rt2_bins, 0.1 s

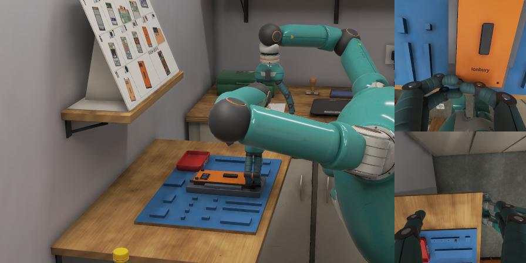R 377 -335 1030, 1 -1 -100, -100 0 -1, 126, tips 0 -75 146, 12 74 147, -12 74 147. L 352 86 940, 0 6 -100, 1 -100 -6, 0, tips 0 8 128, 12 -11 131, -12 -3 128. Base. Camera 89 1681 1602, 24 -92 -30, -97 -25 -2

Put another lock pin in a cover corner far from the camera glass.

0 128 128 128 128 128 128 0 128 128 128 128 128 128 128 128 128 128 128 128 128 128 128 245 128 129 128 128 127 128 128 127 128 128 128 128
